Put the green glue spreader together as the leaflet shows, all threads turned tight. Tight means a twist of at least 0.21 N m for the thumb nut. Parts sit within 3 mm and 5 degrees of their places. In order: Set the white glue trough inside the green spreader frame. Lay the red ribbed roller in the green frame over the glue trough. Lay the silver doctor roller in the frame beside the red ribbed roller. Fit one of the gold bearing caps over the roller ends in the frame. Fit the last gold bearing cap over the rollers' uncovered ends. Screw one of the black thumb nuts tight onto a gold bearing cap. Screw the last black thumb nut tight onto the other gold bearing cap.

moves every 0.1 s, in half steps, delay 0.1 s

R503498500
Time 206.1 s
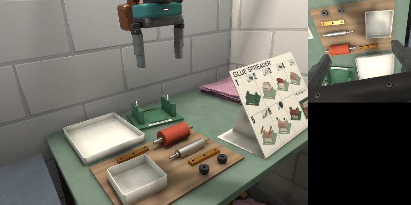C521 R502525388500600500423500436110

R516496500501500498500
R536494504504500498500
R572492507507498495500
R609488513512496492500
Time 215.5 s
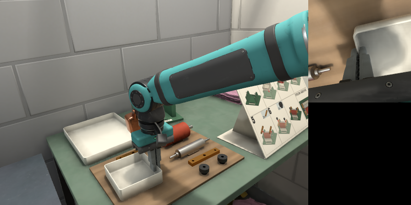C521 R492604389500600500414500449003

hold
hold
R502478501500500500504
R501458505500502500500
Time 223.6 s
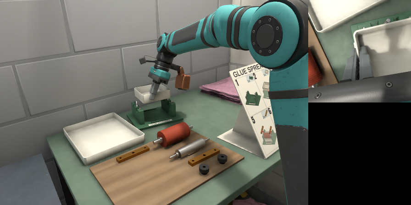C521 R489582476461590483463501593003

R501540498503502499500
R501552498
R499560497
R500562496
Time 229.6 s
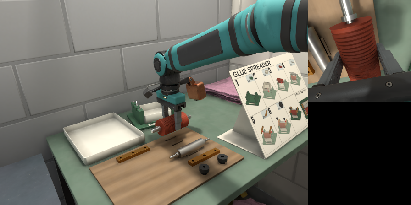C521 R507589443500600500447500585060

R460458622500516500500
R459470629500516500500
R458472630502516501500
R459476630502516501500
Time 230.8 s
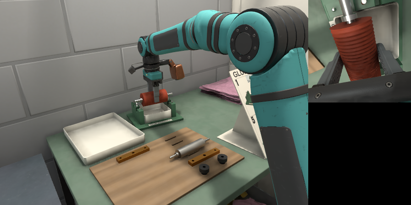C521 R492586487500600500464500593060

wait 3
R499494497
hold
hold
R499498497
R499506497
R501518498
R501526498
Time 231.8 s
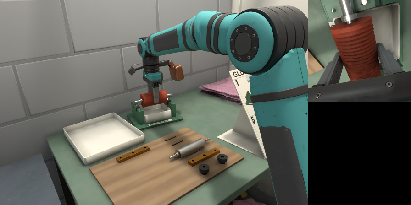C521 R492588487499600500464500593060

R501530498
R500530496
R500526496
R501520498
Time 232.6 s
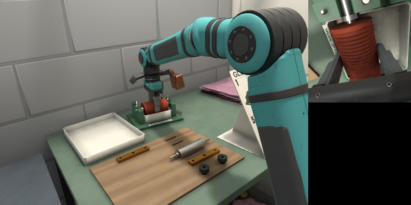C521 R492597488500600500464500593060

hold
R500500496501500503513
hold
hold
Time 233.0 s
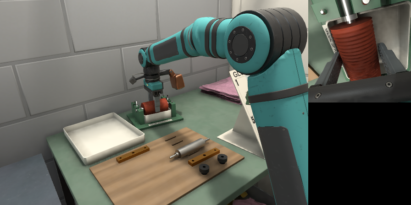C521 R492597487500600500464500593073

hold
R498494499
R498480499
R501460496
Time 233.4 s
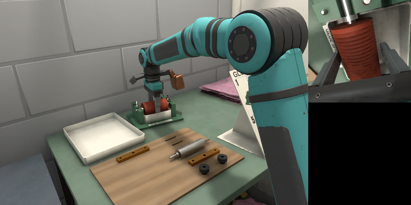C521 R492596487499600500464500593073

R506430483501500496500
R515410467503498493472
R528416434507494488500
R542442403512490481500
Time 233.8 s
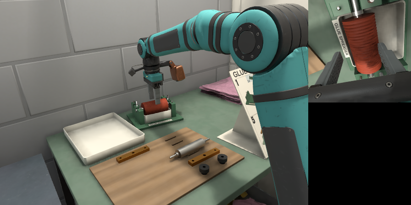C521 R496582480504600503462499593045

R550474378515488478500
R555496369517488474500
R558506368515488474500
R558510368514488473500
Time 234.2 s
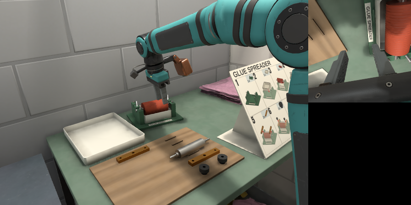C521 R506581457519597514455496589045

R558508368512488473500
R556508367513488473500
R558508368511488472500
R557510370512490472500
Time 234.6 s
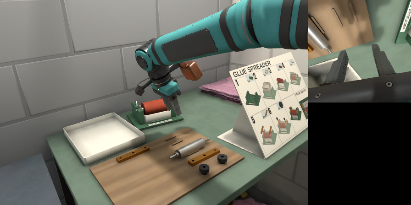C521 R516583433534591524448497585045

R551526385510492476500
R543542403509492480500
R527550437503496486500
R513544468
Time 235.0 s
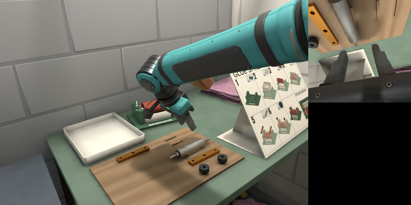C521 R523591417544585530444500583045

R503526490499500497500
hold
hold
hold
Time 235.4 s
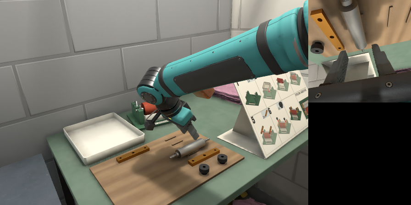C521 R523593417544585530444500583045

hold
hold
hold
R503498499
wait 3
R502514501
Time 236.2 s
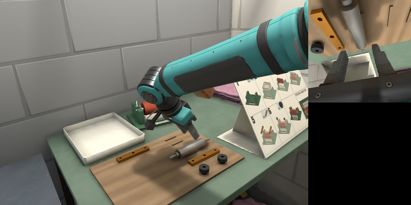C521 R523593417544585529444500583045

R503532499
R503552499
R501560498
R501552498
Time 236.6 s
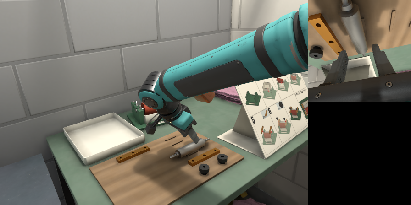C521 R523600417544585529444500583045

R501538498
hold
R501506498
hold
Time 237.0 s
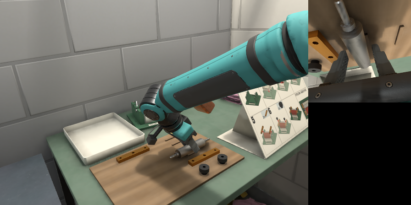C521 R523606417544585530444500583045

R501498498500500500460
R501498498500500500460
R501498498500500500470
hold
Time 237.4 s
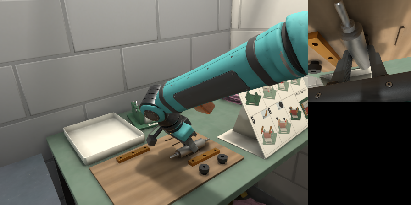C521 R523606417544585530444500583030

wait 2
R500480500496498507500
R496460503489494512500
R485438526475472516500
R472424555461446514500
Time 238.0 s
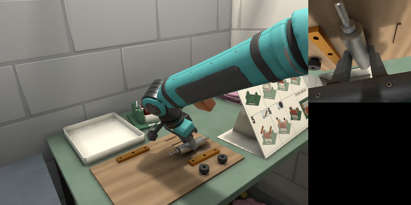C521 R522601418537589525439503579030

R464428579457424515500
R461434590458416512500
R461440591464410514500
R459442594468404516500
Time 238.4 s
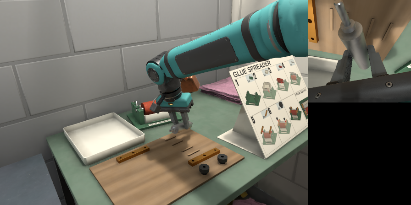C521 R514589436517598512406513530030

R458442598470400520500
R459440599473398523500
R457438601478396526500
R458436600485396531500
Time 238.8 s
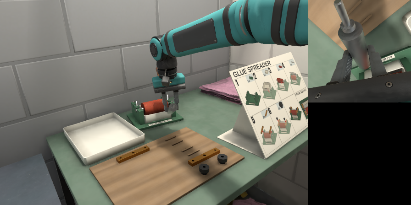C521 R506579454498600500406498466030

R456436600489396534500
R456436601494398537500
R456436601497398539500
R458436600504398542500
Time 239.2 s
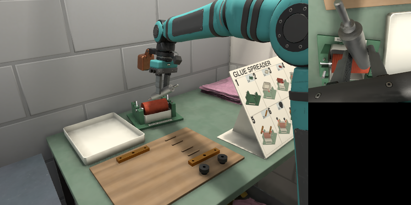C521 R498568473478597488449478417030

R458436600508400547500
R456438600510402549500
R458462596506410549500
R459496588495420545500
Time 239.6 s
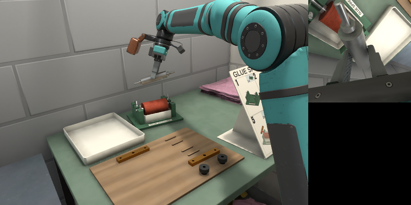C521 R492559489463590477505477403030

R470540564480442532500
R481576536468466512500
R492594510462486496500
R496598499460496487500
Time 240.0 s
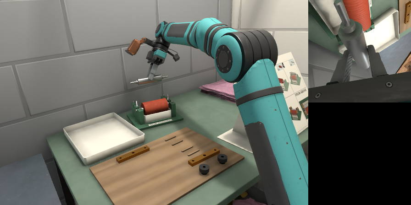C521 R488571498461579453534464413030

R499584498464500487500
R501566498472500490500
R501536496483500493500
R501512496
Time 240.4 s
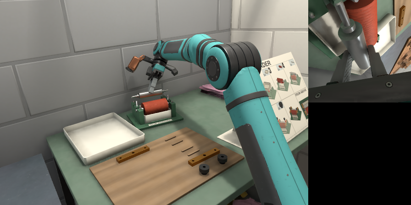C521 R488585498467571438531446422030

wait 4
R499494498
hold
hold
R499494498
hold
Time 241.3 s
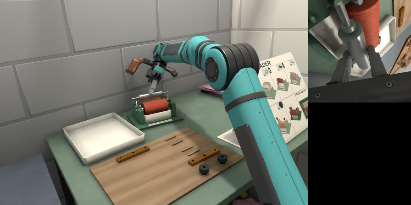C521 R487585498467571438530446422030

hold
R501496498498500499500
R501504498494500498500
R501514498490500497500
R501524498488500497500
R501528496490500497500
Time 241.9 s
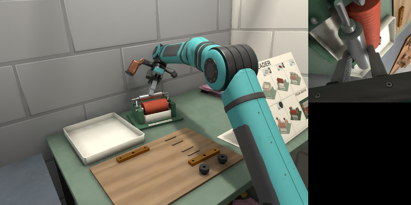C521 R487588498468569435530442424030

R501522496494500498500
R501514498
R501504498498500499500
hold
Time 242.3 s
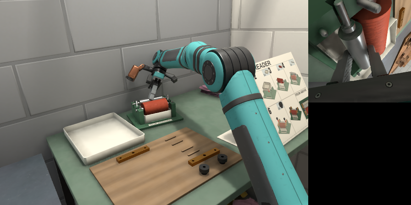C521 R487592498469568433529440426030

hold
hold
R499496498500500500510
R499496498500500500504
